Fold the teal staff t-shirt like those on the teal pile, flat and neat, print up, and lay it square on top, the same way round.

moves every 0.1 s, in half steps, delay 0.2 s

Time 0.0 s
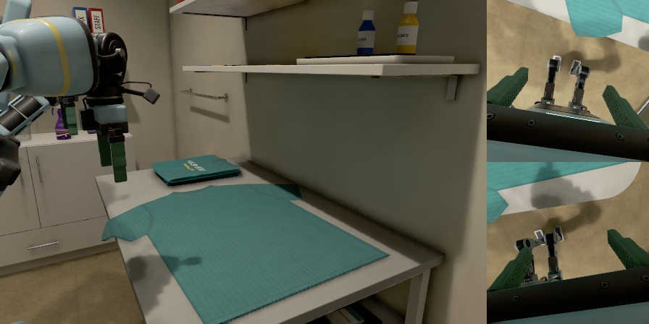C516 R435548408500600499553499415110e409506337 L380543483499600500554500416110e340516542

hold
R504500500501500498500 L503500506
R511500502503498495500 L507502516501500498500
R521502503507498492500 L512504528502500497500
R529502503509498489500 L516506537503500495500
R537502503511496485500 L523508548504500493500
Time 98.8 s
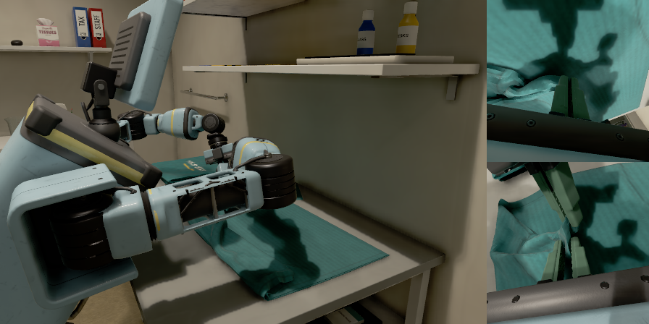C516 R486599523472571564595508532019e512554411 L485600531523590463594469484003e396552564

hold
R502494497 L499498502
R505486491 L498494503
R507476483 L497492505
R509470475e508476474 L498492503503504499500
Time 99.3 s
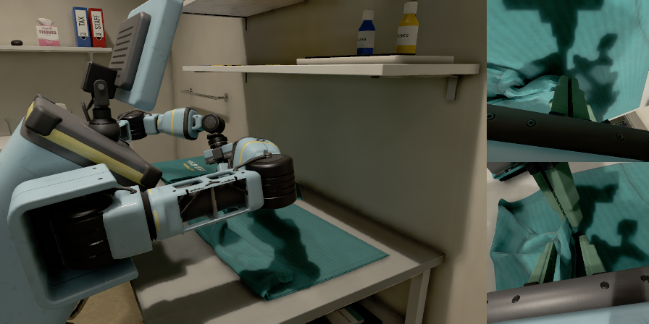C516 R486599522473571564595508532035e512554411 L485599532523590463594469484003e396552564

R514466467498502499500 L497492501506506501500
R518468457496506500500 L497490501508508502500
R522472446491512499500 L497492501508510502500
R523476435485520498500 L497492501509512501500
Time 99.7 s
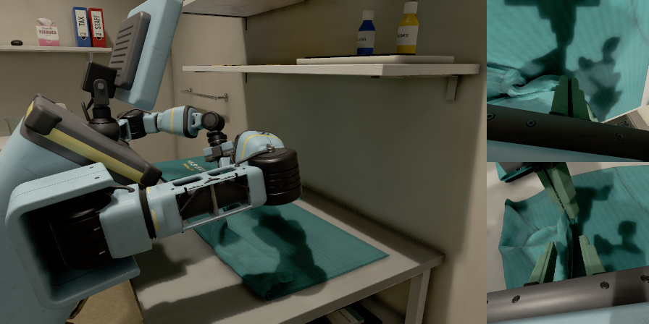C516 R488592517473572565595507531035e514550406 L484598532522591464593469481003e396551564

R522478425480526498500e499436446 L496492500509512501500
R523480419478528499500 L496494500509512501500
R522484413478530499500 L496494500511512502500
R521488411478530499500 L496496500511512502500
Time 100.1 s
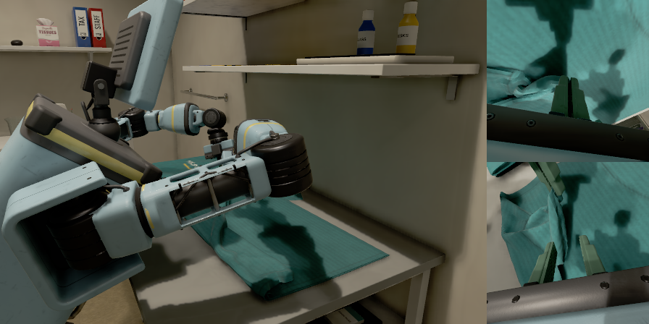C516 R493587503483578560598509516035e515539395 L484596532519593468592472472003e398549563

R522490409479528497500 L495496497511512502500
R523492412479528497500e499486446 L495496497511512502500
R524496414478528499500e506508450 L494494499511512502500
R523500419478528501500e505512455 L494494499509512501500
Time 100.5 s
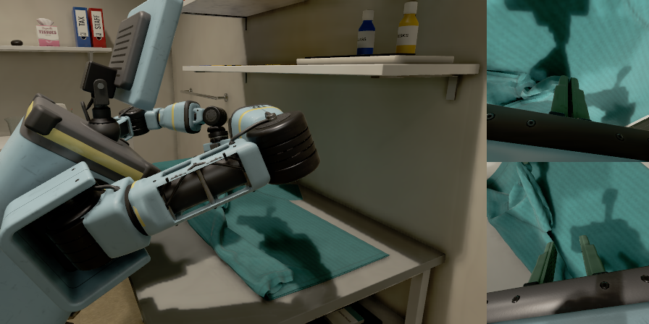C516 R498583484497587550599508493035e514530381 L483595532515595474589475461003e399548563

R523502423479528504500e505516459 L494494499508512502500
R524502426482528508500e503516463 L494492499510512503500
R524508426482528511500e500510456 L494492499511512502500
R524512426481530512500e498508460 L494490499510512503500
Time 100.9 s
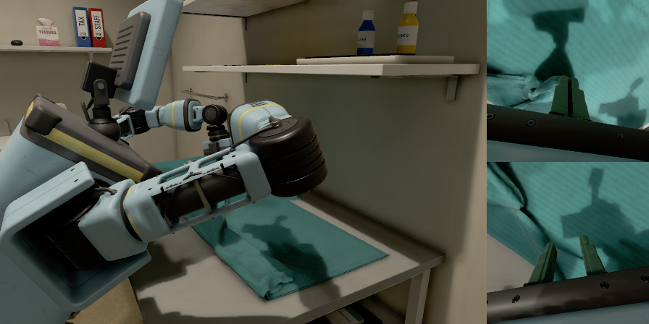C516 R503583466505593535595506470035e515532371 L481594532512597480585479452003e400546562

R520514429480530511500e503522463 L494490499509512505500
R522516430481528510500e502524464 L495490497509512505500
R522520430482528511500 L493490496510512503500
R521520431482528511500 L491488495510512503500
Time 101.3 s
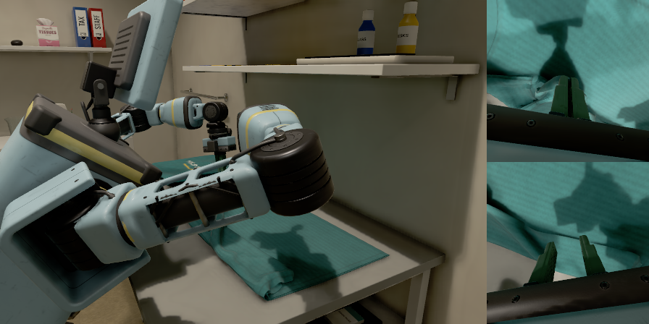C516 R508585450503598521585508449035e515535362 L480591532508599486581485443003e402543561

R523524432482528511500 L493486496509512505500
R523528435482528511500 L493488496509512505500
R521528439482528511500 L493490496507510504500
R517528445485526510500e493508475 L493490496507510504500
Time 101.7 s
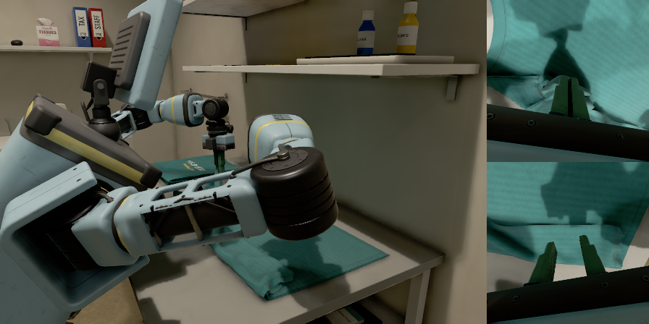C516 R513590434499600508572507431035e514539353 L478589531504600492575492434003e403541560

R516524456486522508500 L496490495507510504500
R515522462490518506500 L496490495505508503500
R512518470493512505500 L497492498504506500500
R508514477493510505500 L497494498504504500500
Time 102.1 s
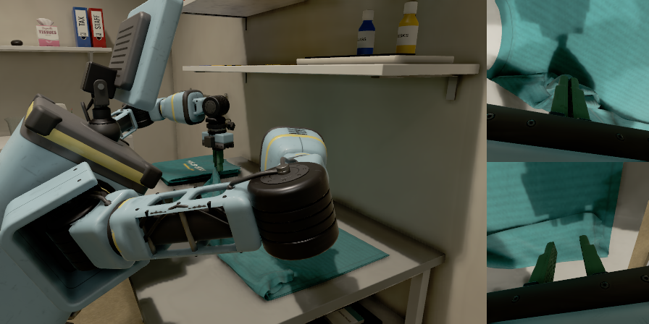C516 R517596422492600497556503417035e513542347 L477587530501600497570498429003e405539558

R505510487 L498498499502502501500
R502504497497502501500
R500500500
hold
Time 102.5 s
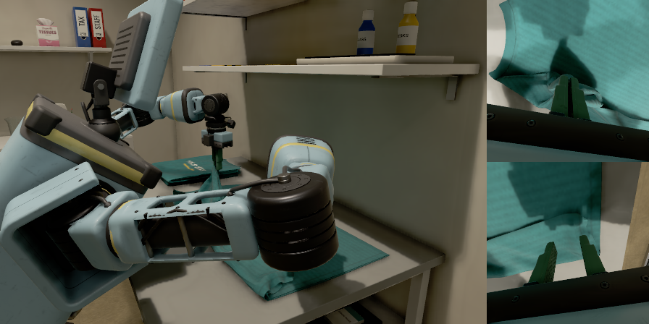C516 R519599417488599493550500413035e513544345 L476585529500600500567500426003e405538558

hold
hold
R508506498502500497503
R515512495503500495500
R521520491504500493500
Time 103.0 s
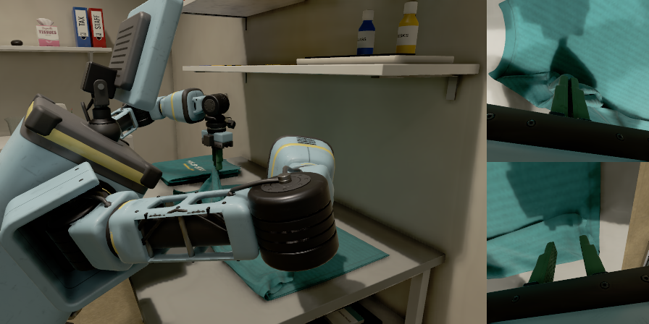C516 R519599417488599493550500413035e513544345 L476585529500600500567500426003e405538558

R523524492505500491500
R519526495505500491500
R514528496505500491500
R508530498505500491500
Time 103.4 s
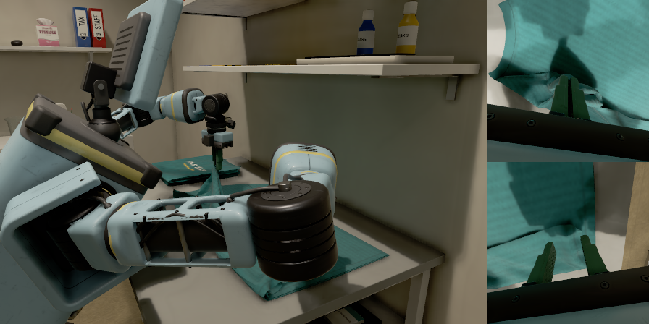C516 R523603415493600496550500413038e512546343 L476585529500600500567500426003e405538558

R504532498504500493500
R501528498
R500522500502500497500
hold
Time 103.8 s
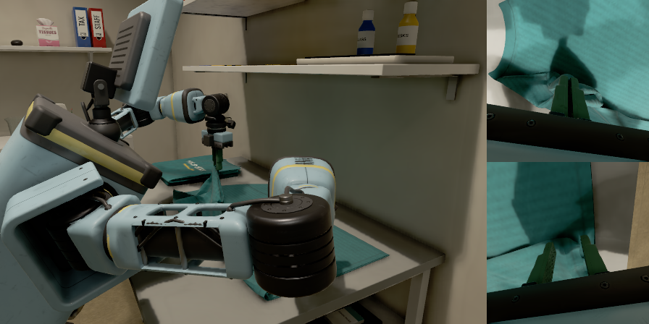C516 R525609415499600499550500413038e512549340 L476585529500600500568500426003e405538558

R500502500500500500497
hold
hold
hold
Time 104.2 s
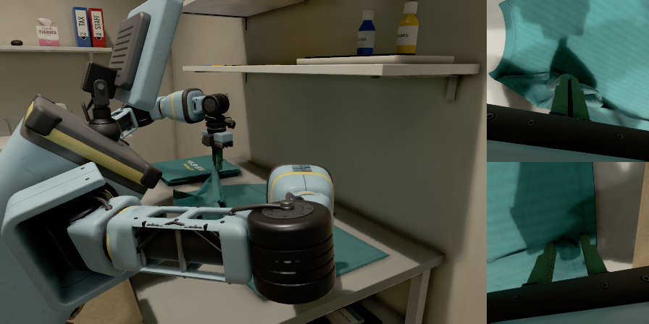C516 R525612415500600500549500413035e512550340 L476585529500600500568500426003e405538558

hold
R500500500500500500495
R499500502e499490502
R499500502500500500495e500494500
hold
